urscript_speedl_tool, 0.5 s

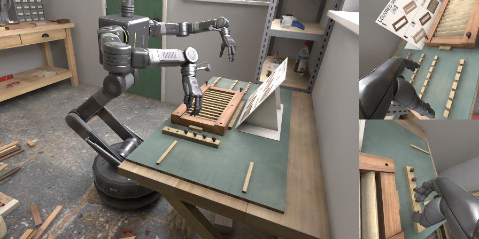R 71 443 919, -16 98 -6, 43 2 -90, 30, tips 15 24 124, 24 69 126, 6 69 125, -10 40 66, -22 39 60. L 321 369 1580, 0 100 0, -44 0 90, 96, tips 15 12 123, 24 -106 124, 6 -106 125, -10 -40 66, -22 -39 60. Base. Camera 1333, 2 47 88, 100 -5 0

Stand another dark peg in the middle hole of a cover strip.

speedl(in_tool([-0.057, 0.089, 0.077, 0.04, -0.01, 0.27]), a=5) # right
rq_move(175) # right
set_thumb([0.000, 0.000, 0.000]) # right
set_index([0.000, 0.000, 0.000]) # right
set_middle([0.000, 0.000, 0.000]) # right
set_ring([0.000, 0.000, 0.000]) # right
set_little([0.000, 0.000, 0.000]) # right
speedl(in_tool([0.000, -0.001, 0.000, 0.00, 0.00, 0.00]), a=5) # left
rq_move(0) # left
set_thumb([0.000, 0.000, 0.000]) # left
set_index([0.000, 0.000, 0.000]) # left
set_middle([0.000, 0.000, 0.000]) # left
set_ring([0.000, 0.000, 0.000]) # left
set_little([0.000, 0.000, 0.000]) # left
set_base([0.000, 0.000, 0.000])
